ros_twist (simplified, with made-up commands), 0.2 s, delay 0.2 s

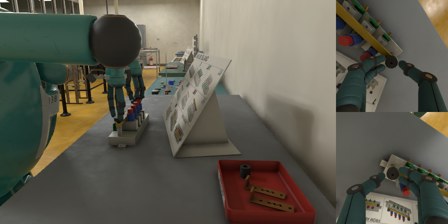R 337 -64 99, 0 1 -100, -19 98 1, 29, tips 0 -23 146, 12 23 147, -12 22 147. L 407 163 98, 0 -1 -100, -43 90 -1, 28, tips 0 23 146, 12 -22 147, -12 -22 147. Base. Camera 321 -855 317, 21 94 -27, 98 -22 -2

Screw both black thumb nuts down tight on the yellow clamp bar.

right_twist: {linear: {x: 0.004, y: 0.004, z: 0.003}, angular: {x: 0.02, y: -0.03, z: 2.22}}
right_gripper: {position: 0.028}
right_thumb: {thumb_x: 0.000, thumb_y: 0.000, thumb_z: 0.000}
right_index: {index_x: 0.000, index_y: 0.000, index_z: 0.000}
right_middle: {middle_x: 0.000, middle_y: 0.000, middle_z: 0.000}
left_twist: {linear: {x: -0.002, y: -0.006, z: 0.000}, angular: {x: -0.01, y: 0.04, z: 2.21}}
left_gripper: {position: 0.028}
left_thumb: {thumb_x: 0.000, thumb_y: 0.000, thumb_z: 0.000}
left_index: {index_x: 0.000, index_y: 0.000, index_z: 0.000}
left_middle: {middle_x: 0.000, middle_y: 0.000, middle_z: 0.000}
cmd_vel: {linear: {x: 0.000, y: 0.000}, angular: {z: 0.00}}
